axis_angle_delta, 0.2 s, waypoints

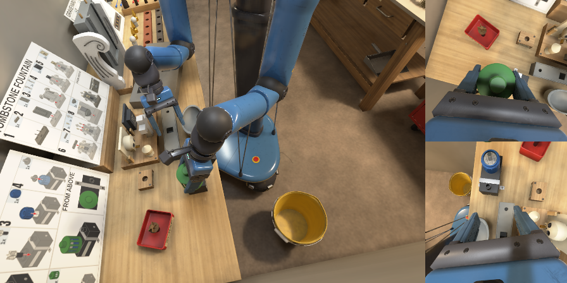R 429 -37 959, 24 36 -90, 86 -51 3, 75. L 553 124 966, 37 -31 -88, -65 -76 -1, 66. Base. Camera 673 367 1518, -39 -37 -84, -52 84 -13

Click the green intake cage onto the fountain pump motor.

right position: -1.5 -2.3 0.1; rotation: 0.69 -0.15 -0.70 5.0
left position: -2.3 -2.4 -0.9; rotation: -0.16 0.02 -0.99 3.0; gripper: 5.6
base: 0.0 0.0 0.0
